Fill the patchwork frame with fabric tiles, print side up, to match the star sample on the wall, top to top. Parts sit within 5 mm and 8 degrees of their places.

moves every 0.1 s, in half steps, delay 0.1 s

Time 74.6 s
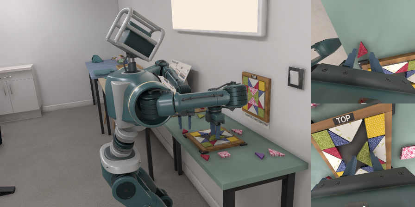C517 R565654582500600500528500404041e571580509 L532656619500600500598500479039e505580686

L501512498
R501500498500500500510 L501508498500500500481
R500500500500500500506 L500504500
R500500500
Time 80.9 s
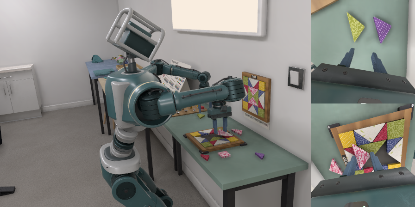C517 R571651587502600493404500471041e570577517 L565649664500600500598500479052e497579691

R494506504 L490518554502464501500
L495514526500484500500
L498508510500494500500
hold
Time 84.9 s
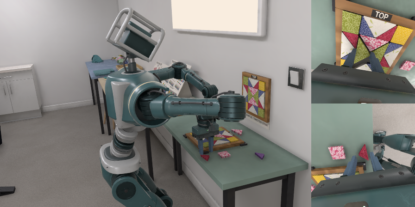C517 R547654542500600501408500461039e558578469 L563652592501600500527500404041e530581658

hold
hold
R500508500 L500510500
R500518500 L502516501
R500520500497500501500 L502514505
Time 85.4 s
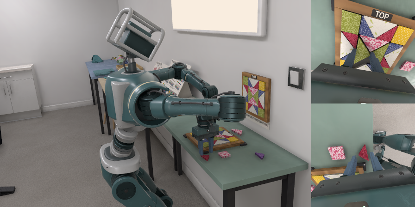C517 R547654541500600501408500461039e558578469 L563653592501600500528500404041e530581658

R501518498 L502506507
R501514498
R500508500500500500481 L500500500502500501510
L500500500502500501506
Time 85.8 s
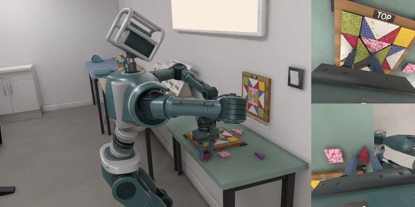C517 R547658541500600500408499461039e559580470 L563655593501600501528500404041e530582658

hold
hold
R500498500
R500486500 L500492500
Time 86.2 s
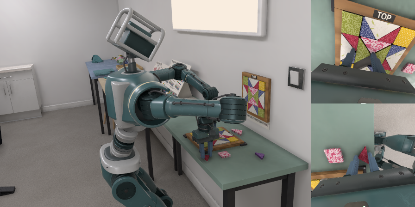C517 R547659541500600500408499460028e559581471 L563655593501600501528501404047e530582658

R500472500501498498490e496480494 L500480500500500500540
R500458506500496500500e499472504 L506470502500498500540
R499450519500494500500e505470515 L518466504500498500540
R500456545500484500500 L544470514500496500534
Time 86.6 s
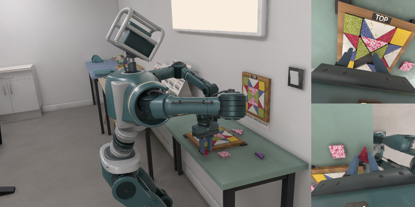C517 R547651542500600500409500459028e558577470 L564650593501600501528501404064e530580658

R502468573500472500500 L573478523500494500500
R505484600500462500500 L598496528500490500500e512504474
R503498618502454501500 L611514533500488500500e520516458
R502510625502452501500 L604526530500490500500e520524452
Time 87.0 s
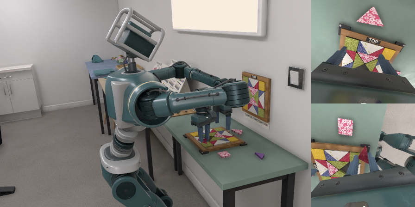C517 R547646560500600499421500438028e565572486 L582647599500600501534501406094e531579655

R503518623502454501500 L583534524498492499500
R502522608502460501500 L554530516
R502524586502466501500 L527522508501498498500
R501520554503478499500 L509512503
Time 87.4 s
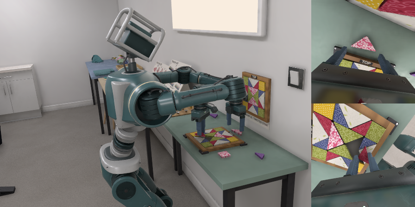C517 R547649583499600499443499418028e570575514 L597652604500600500539500408094e535585645

R504514525503490499500
R504508508
L501500498
hold
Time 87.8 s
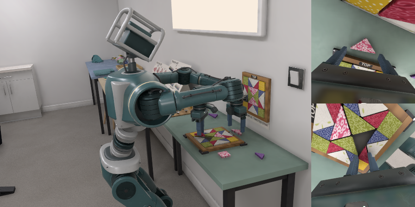C517 R548652591500600501452500412028e570578521 L598654604500600501539501408094e535586644

hold
L500500500
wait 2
R500508500 L500508500
R500516500 L500516500
R497514501 L500520500
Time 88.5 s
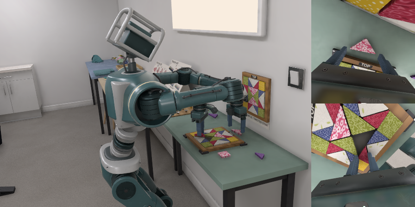C517 R548653591500600501452500412028e570578521 L598654604500600501539501408094e535587644

R496508500 L502518501497498501500
L500514500
R498502499500500500510 L500508500500500500481
R498500499500500500506
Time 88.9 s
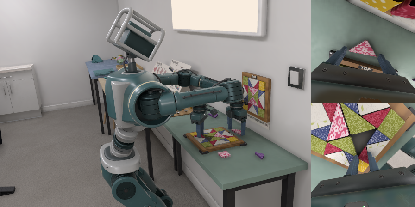C517 R547655591500600501452500412028e570579521 L598658604500600500540500408094e536589643

hold
hold
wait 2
L500498500
R500498500 L500488500500500500490
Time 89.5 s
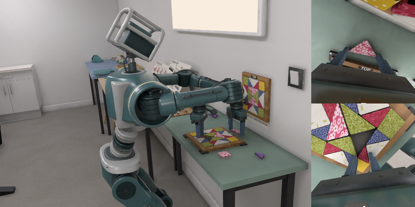C517 R547655591500600501452500412034e570579521 L598658604500600500539500408083e536589643

R500494500500500500517 L500474500
R502486494e499486497 L500458500
R506480485 L500450500
R514472463 L500454500
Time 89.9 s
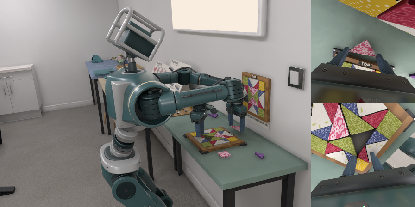C517 R547653590500600501452500412047e570578521 L598651604500600500539500408082e535586644

R524466436 L498468499
R532464414 L494482498
R538464399 L486494493500502500500
R540468393 L461500483500504500500e492486522
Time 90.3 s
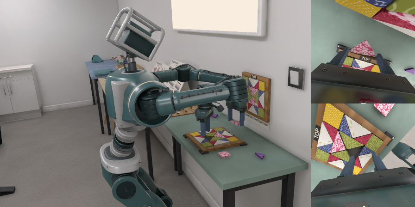C517 R553645575500600501452501412051e570573506 L597645604500600500539500408082e535582645

R541472391 L436502472500506500500
R539480389e454494389 L412504461500506500500
R539488389e446498394 L398508453500508500500
R541494391 L390514451500510500500
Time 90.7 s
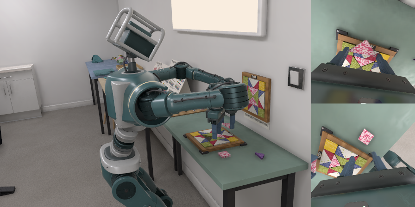C517 R562640551500600501452501412051e562571479 L581646596501600500535500406082e533580651

R540500393 L392518451501508503500
R535502406 L407520457501508503500e500498500
R528502425 L426520464500506500500
R517500453 L453516478500504500500
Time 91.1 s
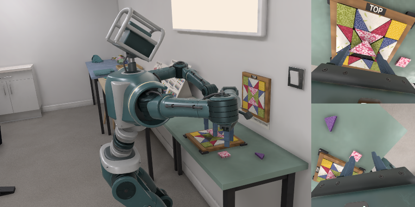C517 R570639529500600501452501412051e548575458 L560650586501600501529501404082e532579654

R508500478 L476512489
R505500493498500499500 L491506497
hold
hold
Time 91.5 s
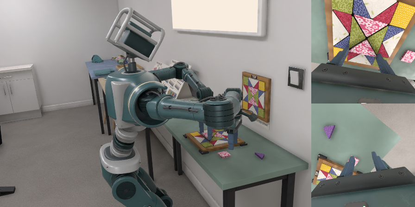C517 R572639524500600500452500412051e544576454 L555652584501600501528501404082e532580653

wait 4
L501502498
L501504498
L500508500
L500510500
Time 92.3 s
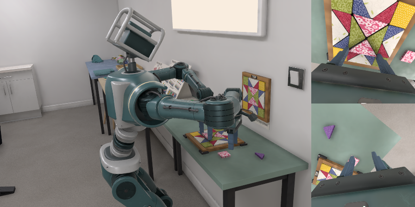C517 R572639524500600500452500412051e544576454 L555653584501600501528501404082e532580653

L500510500
L500508500
hold
L500500500500500500510
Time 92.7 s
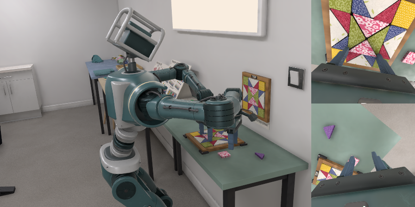C517 R572639524500600500452500412051e544576454 L555655584501600501528501404082e532581653

L500500500500500500506
hold
hold
hold
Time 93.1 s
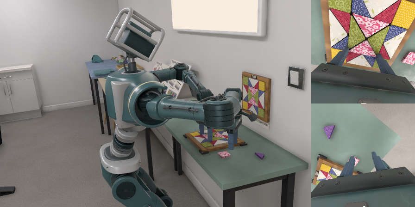C517 R572639524500600500452500412051e544576454 L555655584501600501528501404082e532581653

hold
hold
L500496500
L499490502
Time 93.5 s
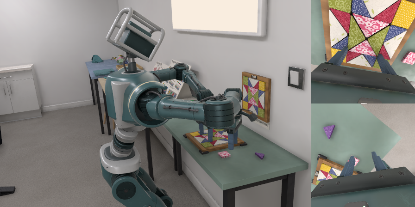C517 R572639524500600500452500412051e544576454 L555655584501600501528501404088e532581653

L499476508
L496462516
L489450541
L480440570
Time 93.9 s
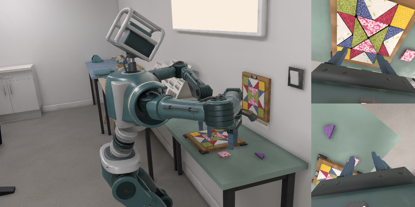C517 R572639524500600500452500412051e544576454 L554648587501600501528500404088e531579655

L473438595e437458588
L469442612
L468454620
L468470620
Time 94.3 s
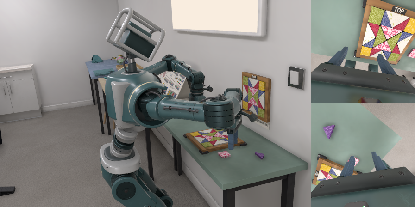C517 R572639524500600500452500412051e544577454 L548635608501600500528500404088e518571673

L466484620
L467494616e397508564
L472500603e407510549
L478502581e426510532
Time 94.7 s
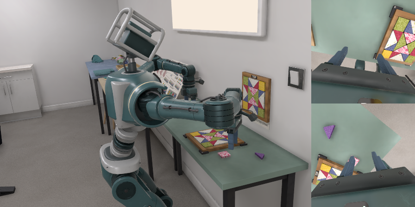C517 R572639524500600500452500412051e544576454 L541632634501600500528500404088e495572691

L485502552501500503500
L493500525
L498500510
hold
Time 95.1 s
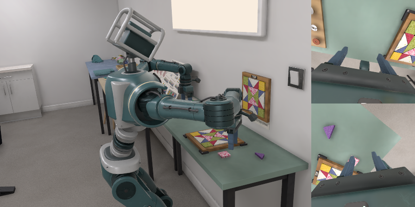C517 R572639524500600500452500412051e544576454 L538632644500600500528500404088e483574696

L500500500500500500500
hold
hold
hold
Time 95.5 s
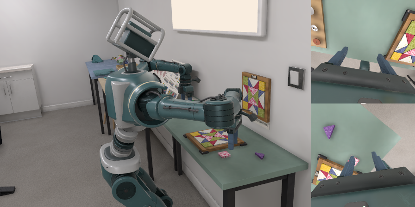C517 R572639524500600500452500412051e544576454 L538632644500600500528500404088e483574696

hold
hold
hold
hold
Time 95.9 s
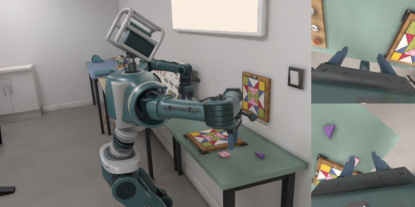C517 R572639524500600500452500412051e544576454 L538632644500600500528500404088e483574696

done
